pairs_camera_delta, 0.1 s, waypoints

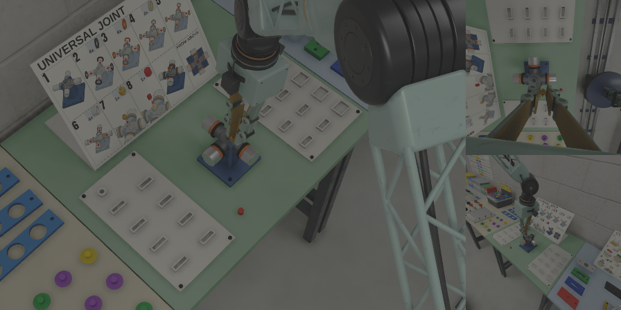R 11 -52 1414, -12 58 81, 63 68 -39, 16. Base. Camera 1359, 3 -51 -86

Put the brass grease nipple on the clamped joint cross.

position x=+0 y=-16 z=+18 rotation rx=-8.3 ry=-11.0 rz=+2.0 grip=-4 | base forward=+0 left=+1 turn_left=+0.0
